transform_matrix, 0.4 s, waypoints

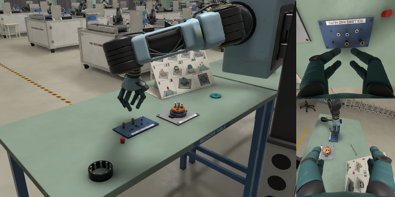R 418 -216 345, 30 76 -58, 95 -22 21, 112, tips 19 -66 131, 19 66 131, -19 66 131, -19 -66 131. L 467 156 91, 13 -3 -99, 24 97 0, 22, tips 18 19 131, 19 -19 131, -19 -19 131, -19 19 131. Base. Camera -191 931 525, 55 -75 -37, -81 -59 -1
right matrix: -0.037 0.953 0.301 0.418 0.612 -0.217 0.761 -0.216 0.790 0.212 -0.575 0.345; gripper: 0.112; thumb: 0.019 -0.066 0.131; index: 0.019 0.066 0.131; middle: -0.019 0.066 0.131; ring: -0.019 -0.066 0.131
left matrix: -0.961 0.242 0.135 0.467 0.241 0.970 -0.030 0.156 -0.138 0.004 -0.990 0.091; gripper: 0.022; thumb: 0.018 0.019 0.131; index: 0.019 -0.019 0.131; middle: -0.019 -0.019 0.131; ring: -0.019 0.019 0.131
base: 0.000 0.000 0.000

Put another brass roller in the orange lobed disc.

right matrix: -0.035 0.953 0.300 0.418 0.612 -0.217 0.761 -0.216 0.790 0.210 -0.575 0.345
left matrix: -0.975 0.176 0.139 0.473 0.175 0.984 -0.022 0.160 -0.140 0.002 -0.990 0.039; thumb: 0.018 0.020 0.131
